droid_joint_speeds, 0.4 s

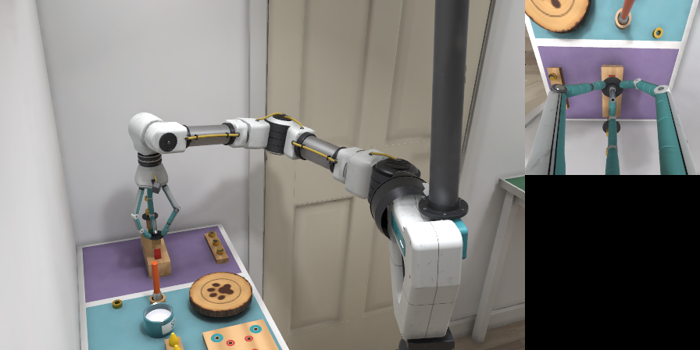R joints 99 53 -82 93 91 -99 49, 649 -340 929, 1 0 -100, 99 -15 1, 31, tips 0 -22 199, 19 11 199, -18 11 199. Torso joints 260. Base. Camera 348 857 1664, 1 -91 -42, -100 -2 2

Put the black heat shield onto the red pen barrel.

[0.08, 0.03, 0.06, 0.10, -0.01, -0.03, -0.16, 0.73, 0.000, -0.026, 0.005, 0.030, 0.018, 0.006, -0.031, 0.018, 0.006, 0.000, 0.000, 0.000, 0.000]
